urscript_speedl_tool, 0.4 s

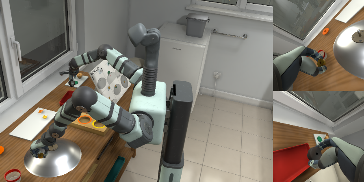R -373 989 1710, 1 100 -1, -30 1 95, 39, tips 12 10 104, 20 63 105, 5 62 105, -9 36 47. L -380 974 990, 1 100 -1, 99 -1 -13, 20, tips 13 -22 104, 21 -54 106, 5 -55 105, -9 -36 47. Base. Camera 1131, 4 51 86, 100 -7 0

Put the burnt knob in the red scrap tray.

speedl(in_tool([-0.008, 0.034, 0.126, -0.01, 0.00, 0.39]), a=5) # right
rq_move(179) # right
set_thumb([0.000, 0.000, 0.000]) # right
set_index([0.000, 0.000, 0.000]) # right
set_middle([0.000, 0.000, 0.000]) # right
set_ring([0.000, 0.000, 0.000]) # right
speedl(in_tool([0.001, 0.000, 0.000, 0.00, 0.00, 0.00]), a=5) # left
rq_move(238) # left
set_thumb([0.000, 0.000, 0.000]) # left
set_index([0.000, 0.000, 0.000]) # left
set_middle([0.000, 0.000, 0.000]) # left
set_ring([0.000, 0.000, 0.000]) # left
set_base([0.000, 0.000, 0.000])
